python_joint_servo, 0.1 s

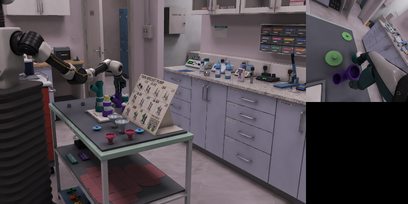R joints 45 16 56 25 -68 -23, 648 -351 121, -1 0 -100, 97 22 -1, 61, tips 15 8 125, 23 84 125, 7 84 125, -10 40 66, -21 39 59. Torso joints 427. Base. Camera -1268 -1285 613, 91 32 -26, 33 -94 0
arm.servo_j([0.791, 0.280, 0.983, 0.442, -1.190, -0.404])
arm.gripper.move(0.061)
arm.move_thumb(0.015, 0.008, 0.125)
arm.move_index(0.023, 0.084, 0.125)
arm.move_middle(0.007, 0.084, 0.125)
arm.move_ring(-0.010, 0.040, 0.066)
arm.move_little(-0.021, 0.039, 0.059)
torso.move(0.427)
base.move(0.000, 0.000, 0.000)

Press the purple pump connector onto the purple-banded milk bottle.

arm.servo_j([0.787, 0.280, 0.980, 0.443, -1.181, -0.407])
arm.gripper.move(0.053)
arm.move_thumb(0.015, 0.012, 0.125)
arm.move_index(0.023, 0.079, 0.125)
arm.move_middle(0.007, 0.080, 0.125)
